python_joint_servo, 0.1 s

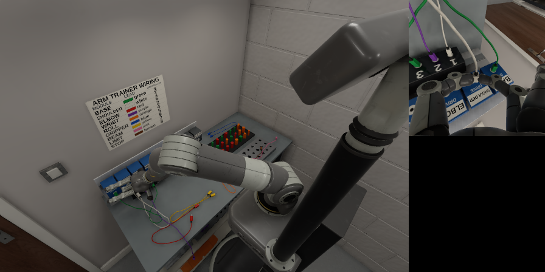R joints -59 54 -35 111 -30 -39 20, 644 367 192, 55 43 -72, -2 86 51, 7, tips 0 -18 156, 30 125 157, 0 12 160, -30 123 159. Torso joints 965. Base. Camera -52 457 1084, 55 -50 -67, -68 -73 -2
arm.servo_j([-1.026, 0.942, -0.613, 1.929, -0.517, -0.685, 0.354])
arm.gripper.move(0.007)
arm.move_thumb(0.000, -0.018, 0.156)
arm.move_index(0.030, 0.125, 0.157)
arm.move_middle(0.000, 0.012, 0.160)
arm.move_ring(-0.030, 0.123, 0.159)
torso.move(0.965)
base.move(0.000, 0.000, 0.000)

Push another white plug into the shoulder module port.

arm.servo_j([-1.002, 0.955, -0.600, 1.906, -0.532, -0.688, 0.366])
arm.gripper.move(0.000)
arm.move_thumb(0.000, -0.010, 0.152)
arm.move_index(0.030, 0.125, 0.156)
arm.move_middle(0.000, -0.003, 0.152)
arm.move_ring(-0.030, 0.126, 0.155)
